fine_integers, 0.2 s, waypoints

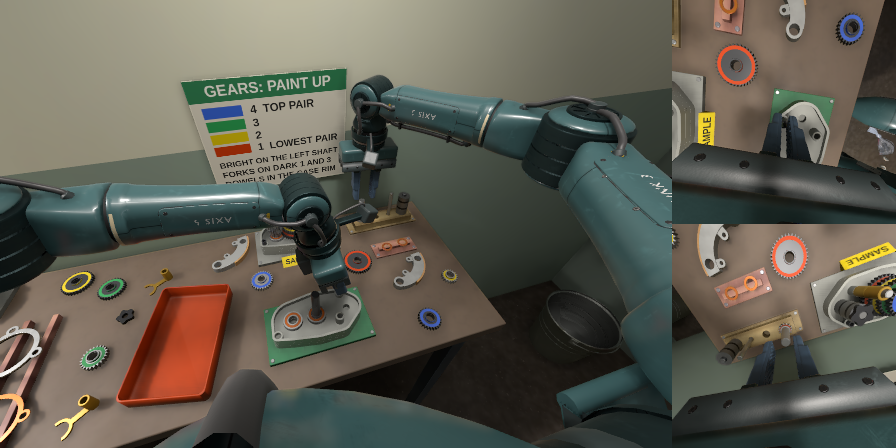R 581 -223 111, 0 0 -100, 10 100 0, 27. L 392 -109 62, -2 -24 -97, -100 5 0, 9. Base. Camera 109 -22 497, 70 -20 -69, -27 -96 0
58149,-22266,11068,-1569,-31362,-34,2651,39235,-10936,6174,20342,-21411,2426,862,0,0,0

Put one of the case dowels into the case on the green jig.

58085,-22211,11101,-1490,-31405,37,2651,39225,-10983,5962,20197,-21551,2408,0,-36,22,1
